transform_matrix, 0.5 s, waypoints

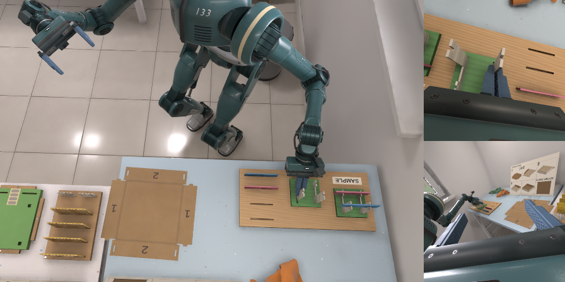R 456 -144 1114, 7 99 -7, 98 -8 -17, 110. L 262 593 839, 49 39 -78, 62 -78 0, 3. Base. Camera 650 539 1874, -30 -25 -92, -65 76 0
right matrix: 0.172 0.982 0.073 0.456 0.056 -0.084 0.995 -0.144 0.983 -0.167 -0.070 1.114; gripper: 0.110
left matrix: 0.613 0.623 0.486 0.262 0.487 -0.782 0.389 0.593 0.623 -0.001 -0.783 0.839; gripper: 0.003
base: 0.000 0.000 0.000

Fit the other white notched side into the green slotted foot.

left matrix: 0.610 0.618 0.496 0.268 0.484 -0.786 0.385 0.598 0.627 0.005 -0.779 0.830; gripper: 0.000
